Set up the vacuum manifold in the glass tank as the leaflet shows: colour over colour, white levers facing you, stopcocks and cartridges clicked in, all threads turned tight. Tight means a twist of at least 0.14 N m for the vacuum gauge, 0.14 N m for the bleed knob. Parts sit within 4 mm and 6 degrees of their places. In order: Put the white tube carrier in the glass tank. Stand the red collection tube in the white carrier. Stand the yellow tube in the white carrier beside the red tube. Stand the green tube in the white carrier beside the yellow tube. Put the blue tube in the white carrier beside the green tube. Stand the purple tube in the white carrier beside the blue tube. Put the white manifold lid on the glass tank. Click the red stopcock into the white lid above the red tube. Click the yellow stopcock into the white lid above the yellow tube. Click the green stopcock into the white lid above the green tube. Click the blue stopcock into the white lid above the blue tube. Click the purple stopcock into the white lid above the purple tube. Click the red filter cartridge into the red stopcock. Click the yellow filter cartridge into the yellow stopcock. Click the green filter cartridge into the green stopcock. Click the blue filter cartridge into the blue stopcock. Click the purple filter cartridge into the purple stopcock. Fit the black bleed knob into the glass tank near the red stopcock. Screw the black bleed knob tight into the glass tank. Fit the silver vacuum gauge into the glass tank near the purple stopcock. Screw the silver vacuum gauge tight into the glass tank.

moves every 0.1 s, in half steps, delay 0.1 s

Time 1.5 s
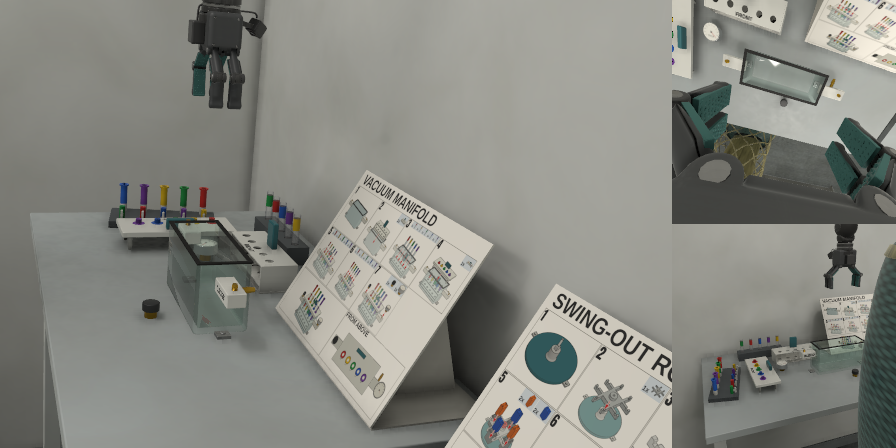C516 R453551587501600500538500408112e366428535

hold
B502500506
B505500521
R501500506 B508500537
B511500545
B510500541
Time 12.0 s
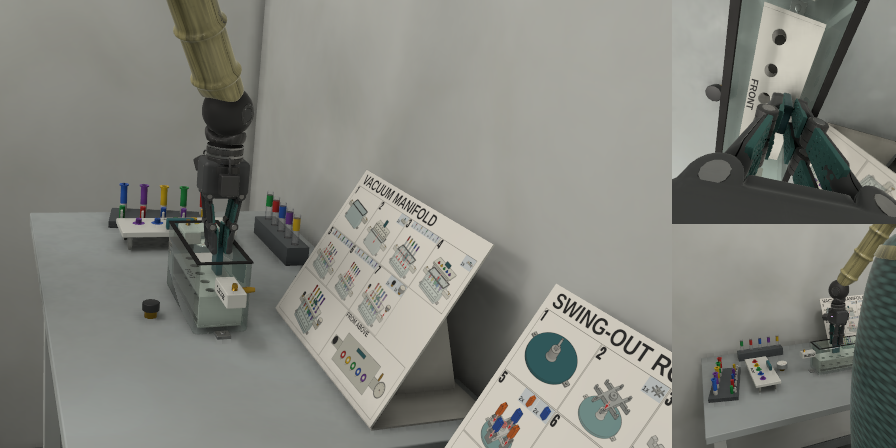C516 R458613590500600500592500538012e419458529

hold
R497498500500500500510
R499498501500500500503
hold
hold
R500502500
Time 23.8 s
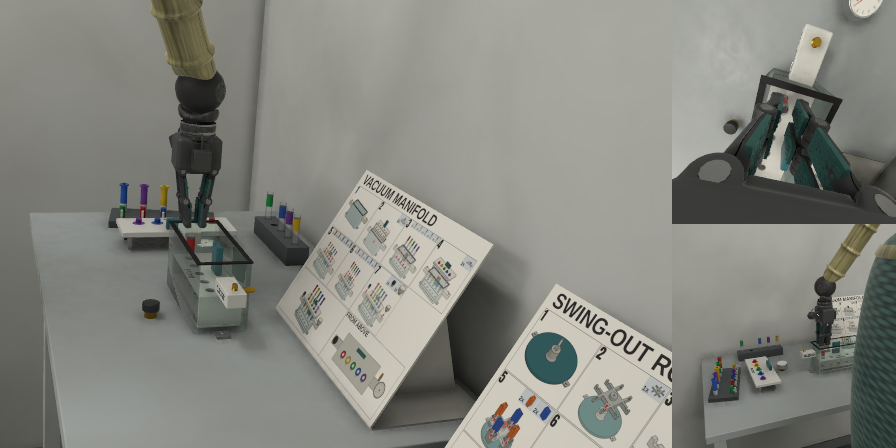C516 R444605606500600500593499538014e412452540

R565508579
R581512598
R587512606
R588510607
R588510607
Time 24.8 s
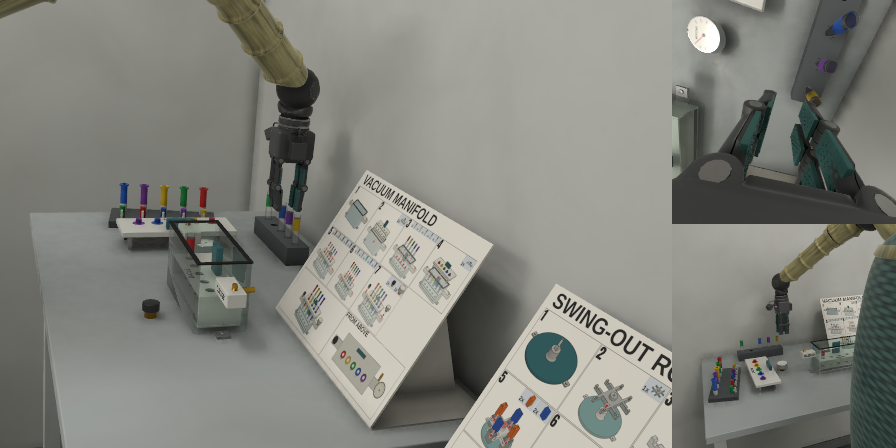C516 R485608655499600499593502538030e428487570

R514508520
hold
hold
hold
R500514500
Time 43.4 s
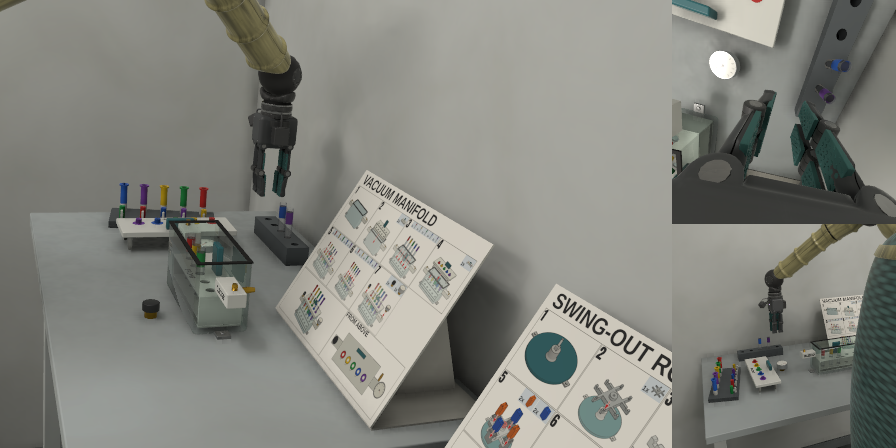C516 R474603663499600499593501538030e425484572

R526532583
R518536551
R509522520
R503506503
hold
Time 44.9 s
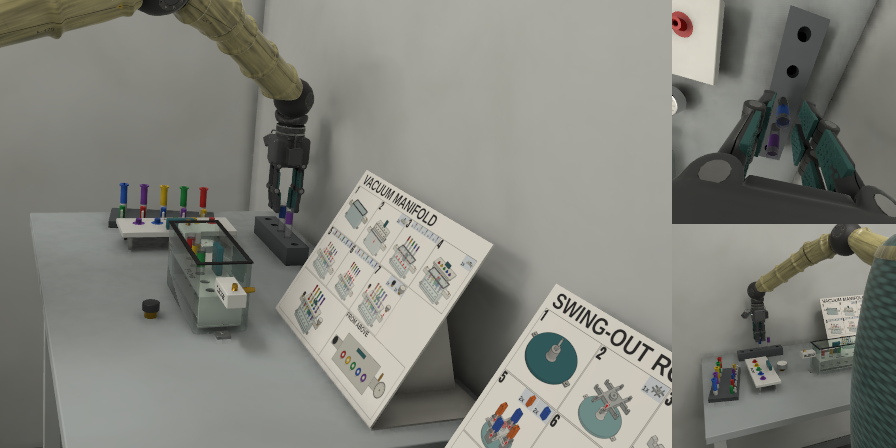C516 R481617682500600500593500538030e425505590

R499498501500500500478
hold
R499500499
hold
hold
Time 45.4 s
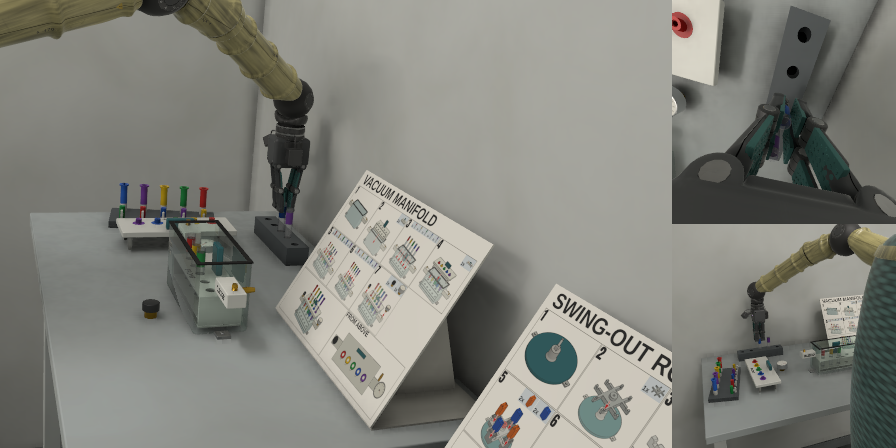C516 R480617682500600500593500538010e425505590

hold
R499482501500500500497
R499458501
R499420499
R497392494
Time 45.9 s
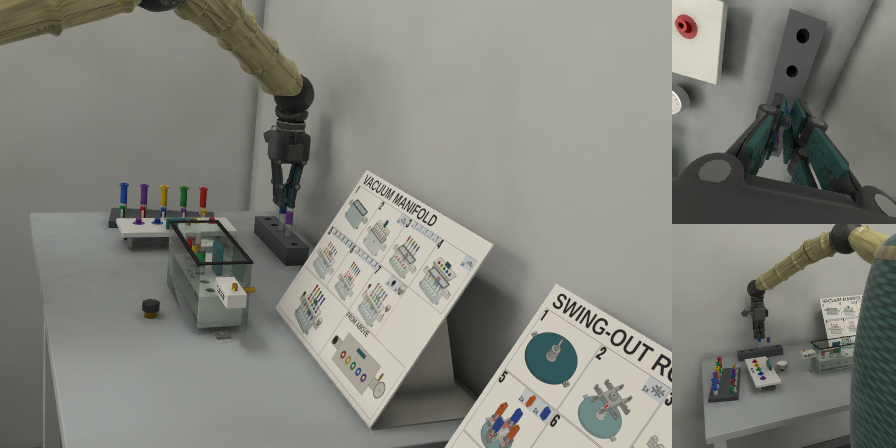C516 R481613682500600500593500538010e424503589

R487378476e488420461
R475386451e486404439
R463416417e487398418
R454448389499500501500e487400401
R454474372e490412393
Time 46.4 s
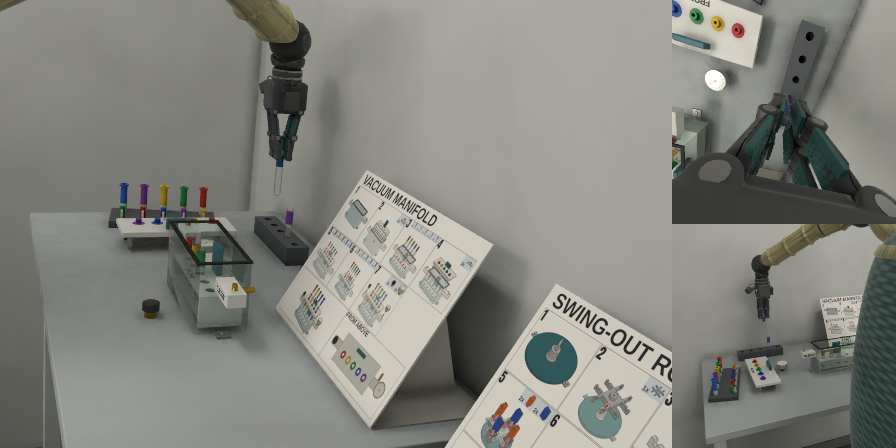C516 R477587675501600501593499538010e420479575

R459488366e490424393
R464494362e488436391
R466494362e487444390
R472494359e487452390
R476494360e484458390
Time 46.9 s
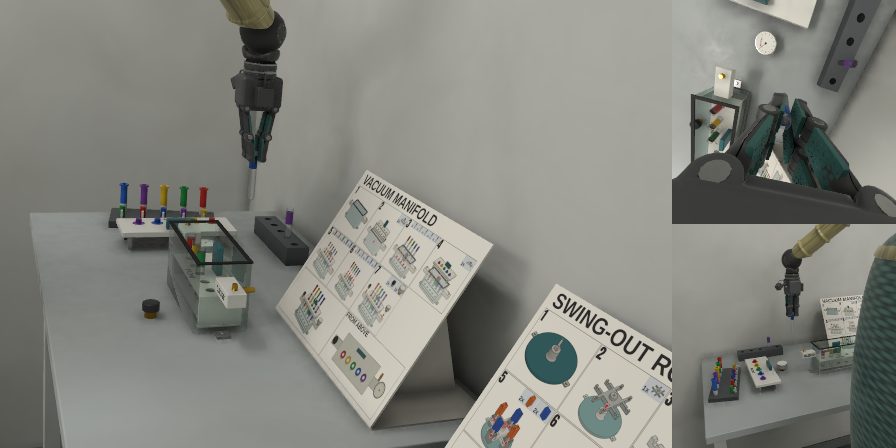C516 R465581636501600501593499538010e417459546

R478494362e480464389
R476494360e477468389
R476494360e473472387
R475500365e473480393
R477524386
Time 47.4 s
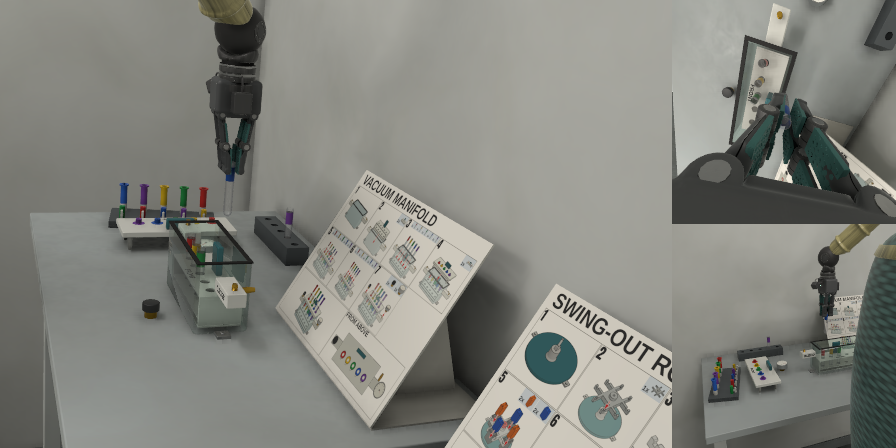C516 R459579598501600501593499538010e410449515

R481552410
R488582446
R494596477
R498578493
R500546500
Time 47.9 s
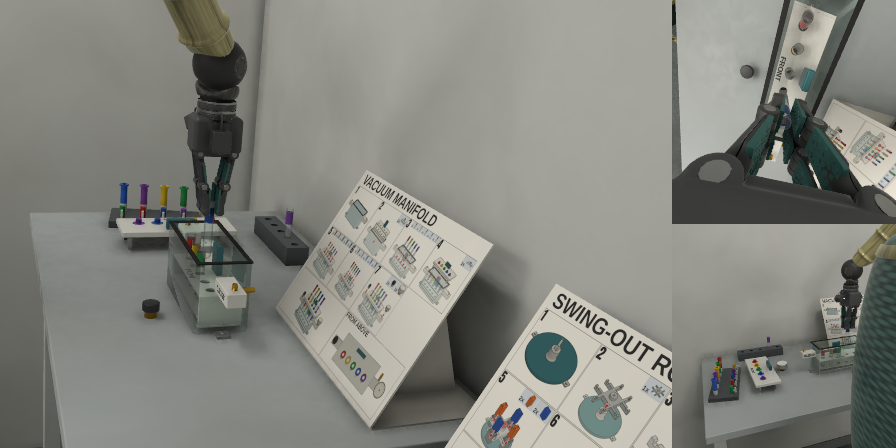C516 R455595578500600500593500538010e412451506

R499518499
hold
hold
R499500501
R500500503
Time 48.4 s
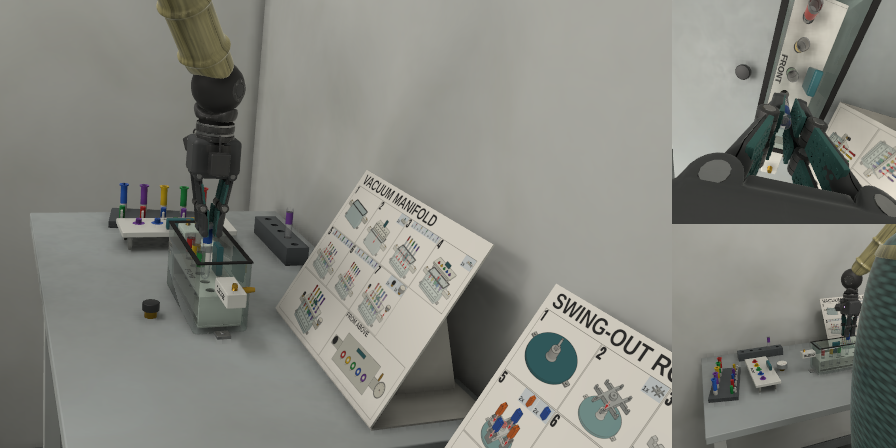C516 R455601577500600500593500538010e415453509

R500502503
R500506500
R500512500
R499516501
R499524501e513514507
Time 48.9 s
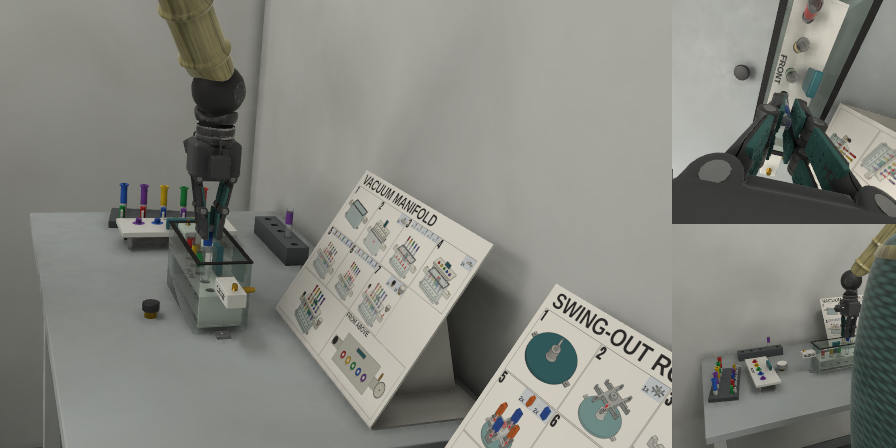C516 R455603578500600500593500538010e415454510

R500532500e517518511
R500538500
R500538500
R499532501
R499524501
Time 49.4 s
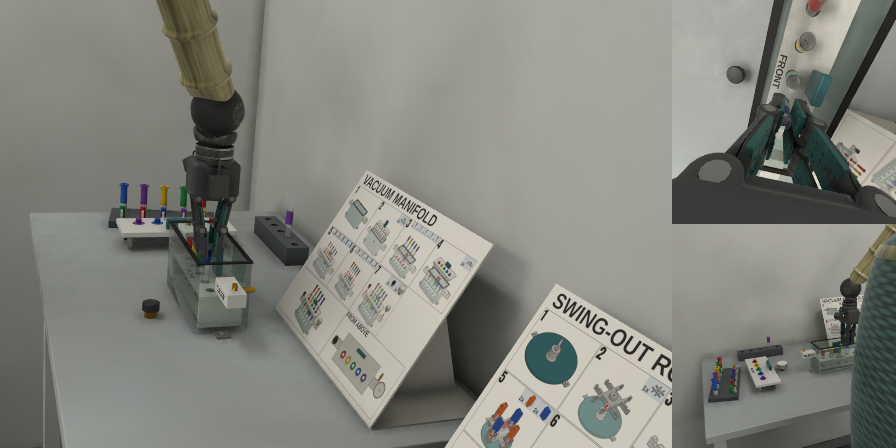C516 R455612578500600500593500538010e420458515

R499516499
R499508499
R500502500
hold
hold
R500500500500500500504
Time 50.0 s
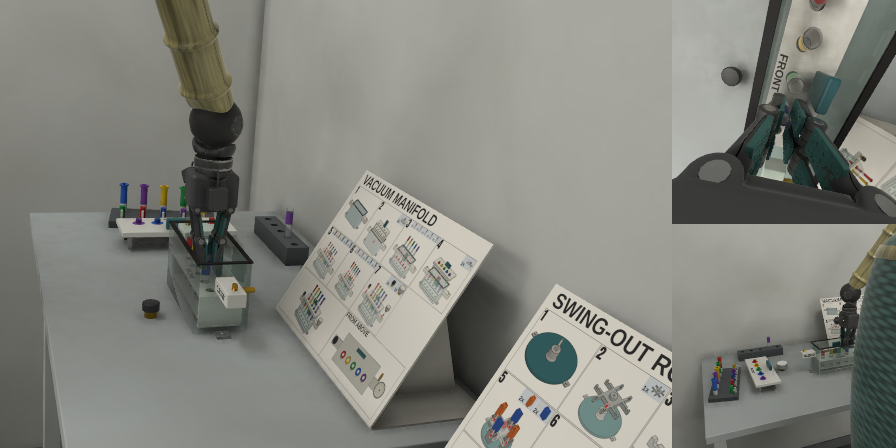C516 R455616578500600500593500538010e421460517

hold
hold
hold
R499502501
hold
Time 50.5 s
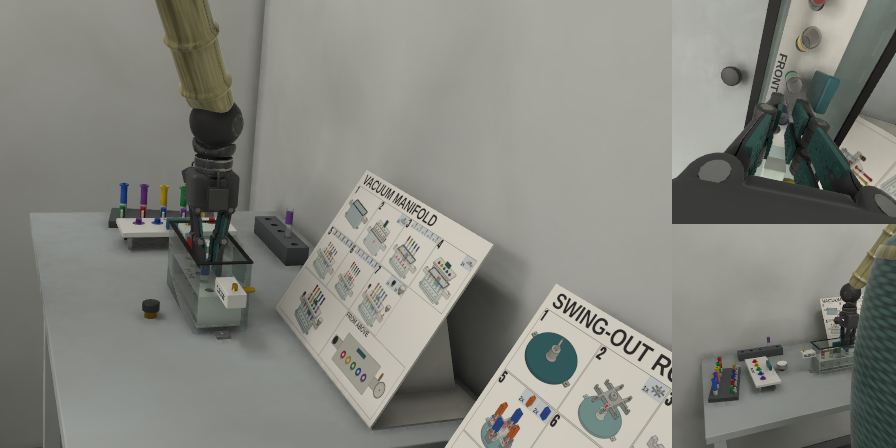C516 R455616578500600500593500538014e421460517

hold
R499484501
R499464501
R500440503
R502426510
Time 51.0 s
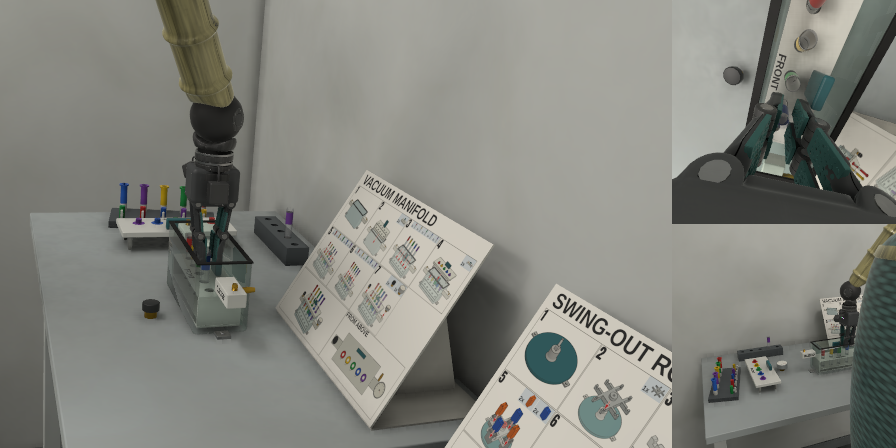C516 R455612578500600500593500538014e420458515

R511442535
R520472563500500500516
R531498594e526524556
R539510615
R539514624
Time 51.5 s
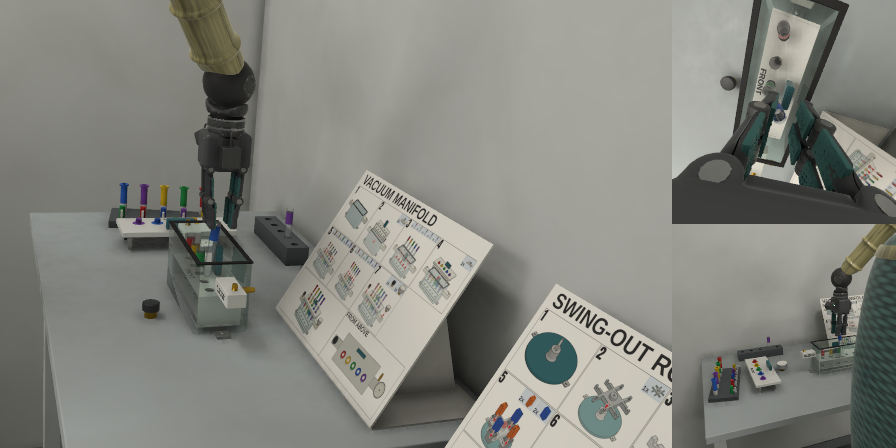C516 R459601591500600500593500538030e418456518

R540514628
R540514631
R540514628
R540514628
R540514625
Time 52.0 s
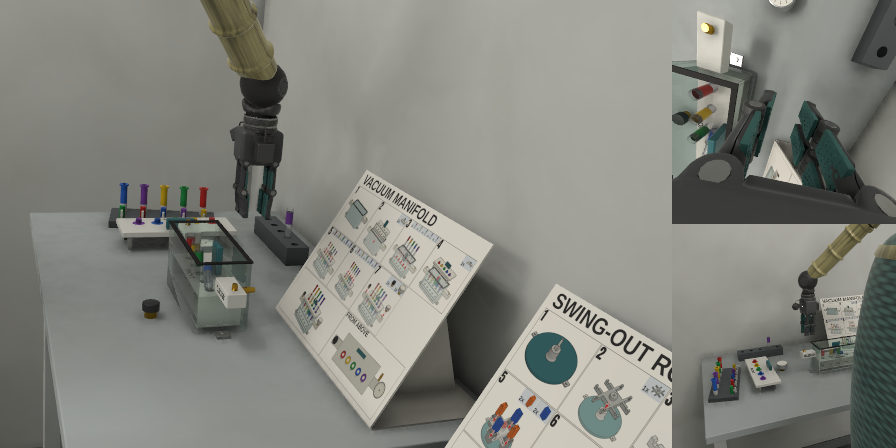C516 R470604625500600499593501538030e426469545

R540514628e514570592
R540514628e510576590
R539514621e504576588
R534512608
R525510580
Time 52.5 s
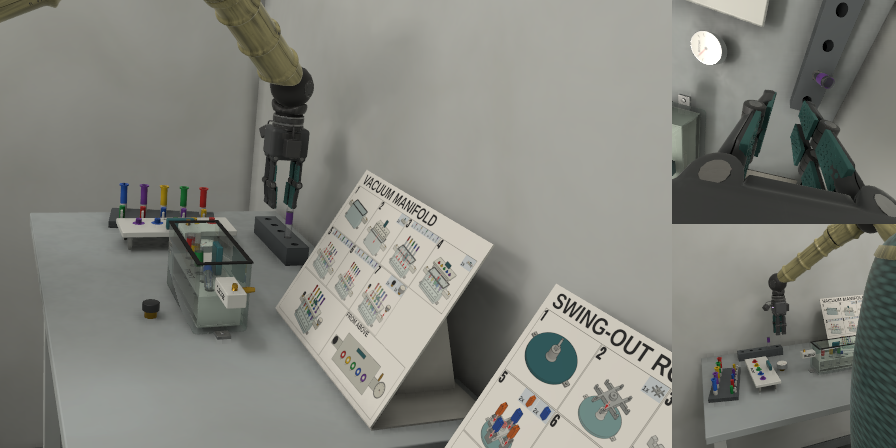C516 R481608659499600499593501538030e429489570

R516512549
R507506521
R501502504
hold
hold
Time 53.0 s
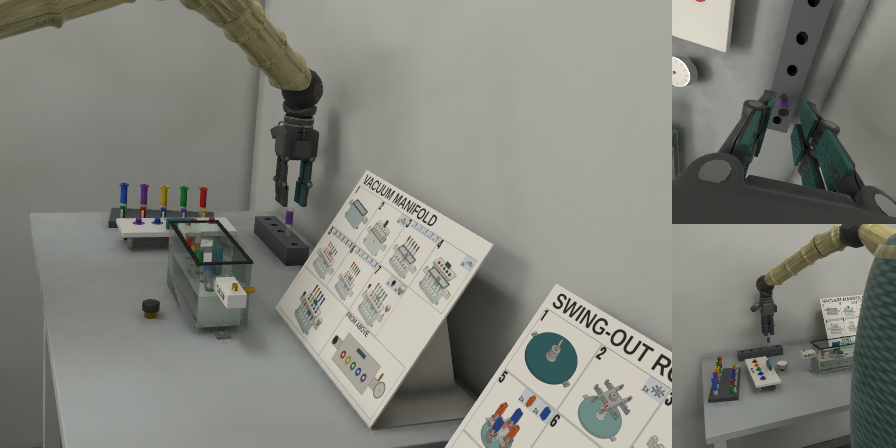C516 R485610671500600500593500538030e428498580

R501514501
R503526500
R500530500
R499526499
R499518499
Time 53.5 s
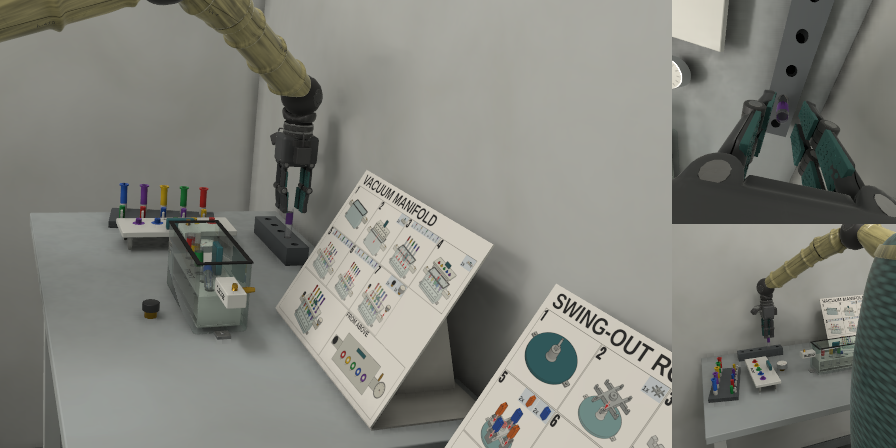C516 R485614671500600500593500538030e429501581

R500508500
R500502500
R499502499500500500478
hold
hold
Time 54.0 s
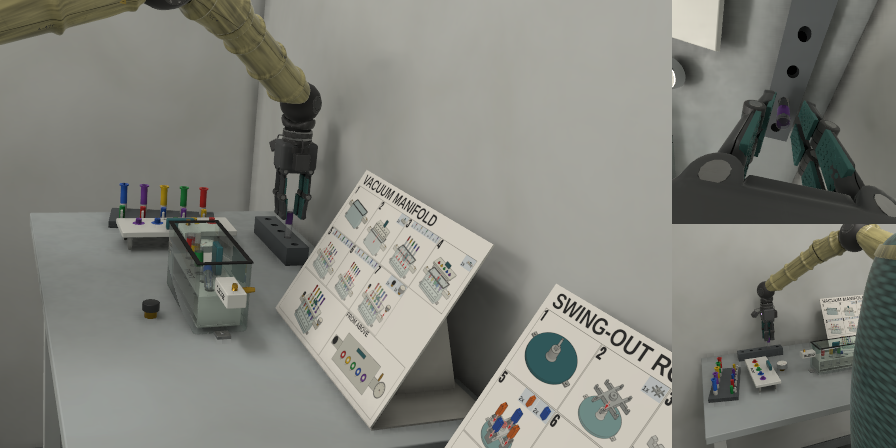C516 R485617671500600500593500538027e429502581

hold
hold
R499498501500500500497
hold
hold
hold
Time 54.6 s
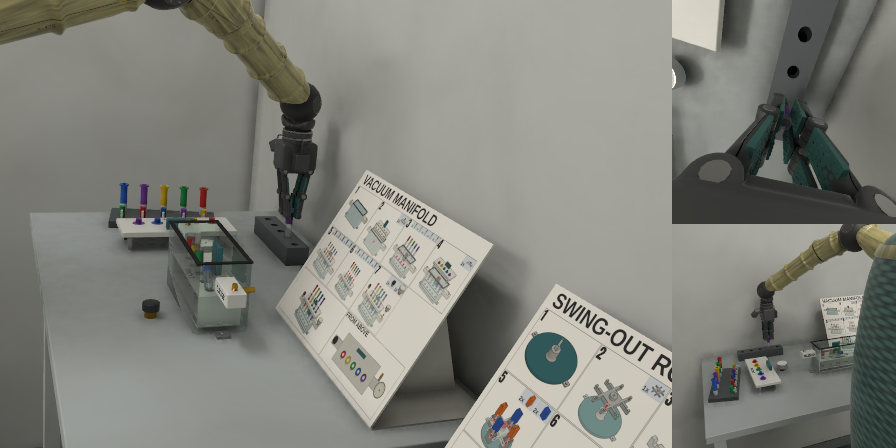C516 R485617671500600500593500538010e429502581

R500482500
R500464500
R499442499
R497434494
R495446476
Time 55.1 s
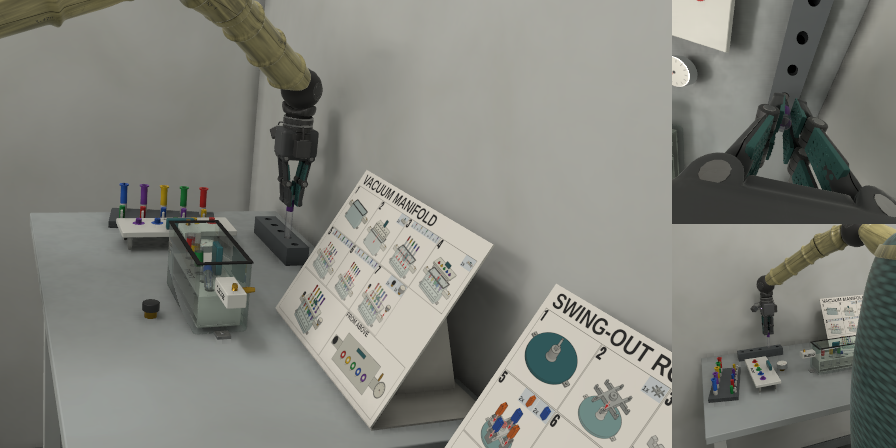C516 R485608671500600500593500538010e428498580

R489466451
R483472417e504438426
R480470391e504430407
R477466377e498426395
R475466373
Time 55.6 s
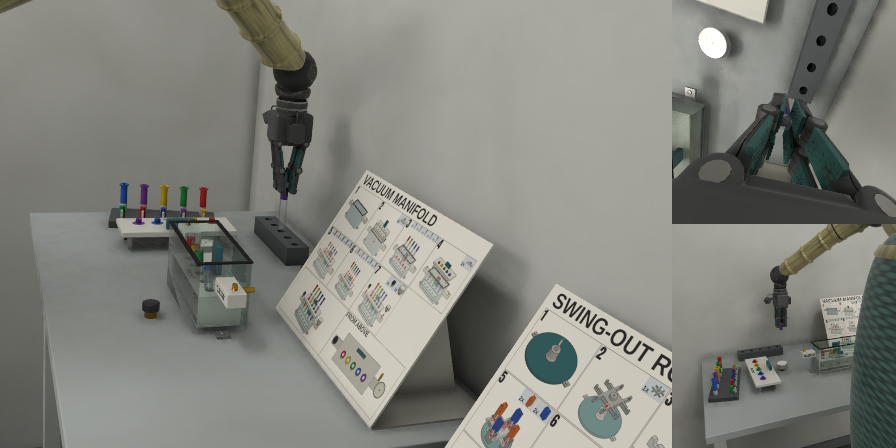C516 R481599651501600500593499538010e428482564

R477468372
R478468370
R478468370
R475468370
R471468372e474456386
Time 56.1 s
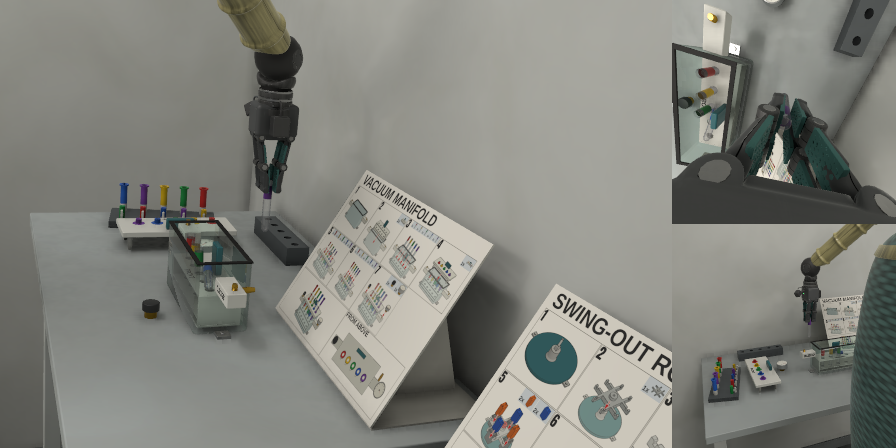C516 R475590616501600501593499538010e424464535

R468468372e470462385
R464470373
R460476378
R454500389
R454530400
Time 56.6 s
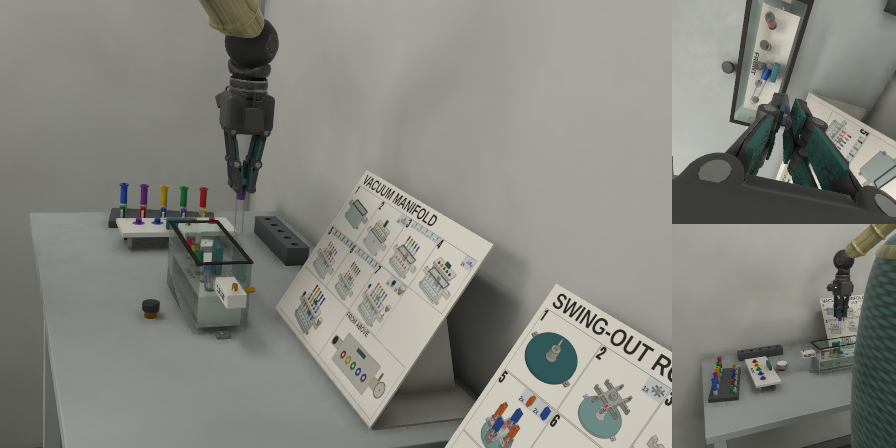C516 R465583582501600501593499538010e414453504

R468564430e501510467
R479584458e524522501
R490574482
R497548497
R497520500
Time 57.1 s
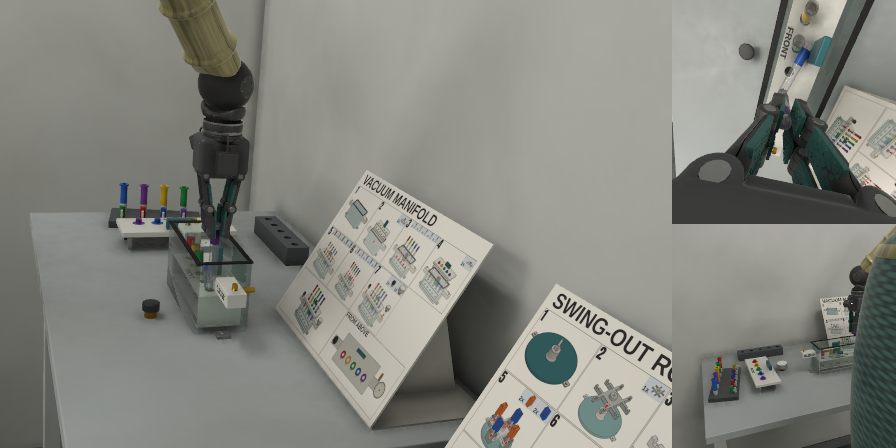C516 R459600568500600500593500538010e414455497

R496508499
hold
hold
hold
hold
